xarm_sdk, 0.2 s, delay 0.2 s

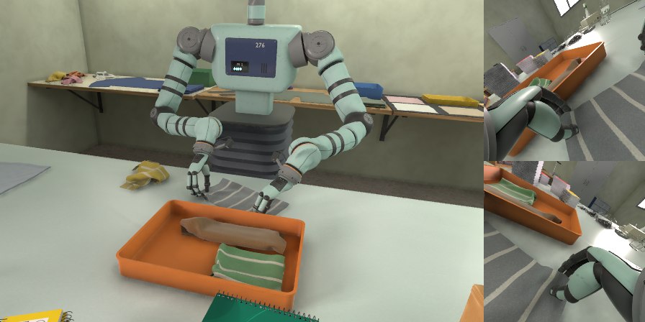R 436 -56 22, 10 25 -96, 93 -36 0, 24, tips 13 21 105, 18 58 105, 3 58 105. L 508 142 21, 1 -29 -96, -93 34 -11, 22, tips 12 -22 105, 18 -57 105, 3 -56 105. Base. Camera 1253 263 470, -90 -22 -37, -25 97 3
right.set_servo_cartesian([435.5, -56.0, 22.2, 179.8, -15.4, 69.1])
right.set_gripper_position(254)
right.move_thumb(12.7, 21.2, 104.7)
right.move_index(17.8, 57.7, 105.4)
right.move_middle(3.4, 57.9, 105.4)
left.set_servo_cartesian([508.1, 141.5, 21.4, -173.3, -15.7, -112.1])
left.set_gripper_position(231)
left.move_thumb(12.4, -21.9, 104.6)
left.move_index(18.1, -56.5, 105.4)
left.move_middle(3.3, -56.3, 105.2)
base.move(0.0, 0.0, 0.0)

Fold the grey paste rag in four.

right.set_servo_cartesian([446.1, -64.7, 21.4, 175.9, -13.6, 68.5])
right.set_gripper_position(255)
right.move_thumb(12.8, 21.3, 105.0)
right.move_index(17.7, 56.9, 105.8)
right.move_middle(3.5, 57.8, 105.9)
left.set_servo_cartesian([516.6, 137.1, 21.4, -162.3, -13.8, -114.9])
left.set_gripper_position(232)
left.move_thumb(12.6, -21.6, 104.6)
left.move_index(18.1, -56.6, 105.3)
left.move_middle(3.0, -56.3, 105.2)
